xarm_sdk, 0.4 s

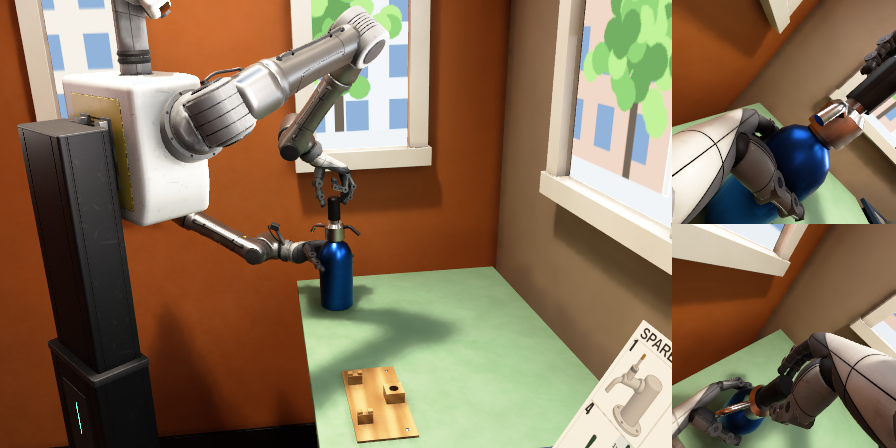R 586 -4 1078, 0 -1 -100, 94 -35 0, 44, tips 14 21 134, 25 81 136, 7 82 135, -11 45 65. L 589 -5 894, -8 -98 -17, -100 8 0, 89, tips 10 4 134, 24 -101 135, 6 -102 136, -11 -103 132. Base. Camera -555 -1196 1564, 66 68 -32, 71 -70 -3
right.set_servo_cartesian([585.6, -3.8, 1078.0, 179.8, 0.3, 69.8])
right.set_gripper_position(362)
right.move_thumb(13.8, 21.3, 133.8)
right.move_index(24.9, 81.4, 135.6)
right.move_middle(7.2, 82.0, 135.1)
right.move_ring(-11.4, 44.8, 64.9)
left.set_servo_cartesian([588.6, -4.5, 894.4, -179.8, -80.1, -94.7])
left.set_gripper_position(730)
left.move_thumb(9.6, 4.1, 134.5)
left.move_index(24.2, -100.7, 135.3)
left.move_middle(6.3, -101.6, 135.6)
left.move_ring(-11.2, -102.5, 131.8)
base.move(0.0, 0.0, 0.0)

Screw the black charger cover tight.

right.set_servo_cartesian([586.0, -4.0, 1077.6, 180.1, -0.3, 121.2])
right.set_gripper_position(367)
right.move_thumb(13.7, 20.6, 133.8)
right.move_index(24.9, 82.0, 135.6)
right.move_middle(7.2, 81.8, 135.0)
right.move_ring(-10.9, 43.8, 70.3)
left.set_servo_cartesian([588.3, -4.4, 891.7, -181.1, -80.1, -93.4])
left.set_gripper_position(607)
left.move_thumb(14.4, -29.0, 136.4)
left.move_index(21.8, -78.4, 134.8)
left.move_middle(5.6, -90.3, 134.9)
left.move_ring(-11.3, -98.1, 131.7)
base.move(0.0, -0.1, 0.0)
